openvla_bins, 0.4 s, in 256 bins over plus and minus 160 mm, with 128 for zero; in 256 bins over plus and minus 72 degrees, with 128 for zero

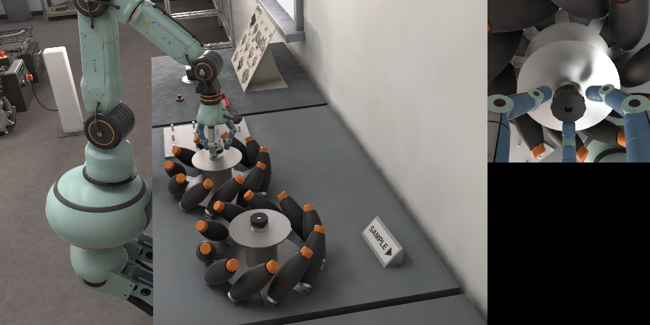R -81 -42 1565, 6 86 50, -92 25 -31, 48, tips 0 -32 146, 28 16 147, -28 16 147. Base. Camera 895, -7 -86 -51

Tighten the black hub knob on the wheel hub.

128 128 128 123 57 86 87 128 127 128 128 128 128 128 128 128 128 128 128
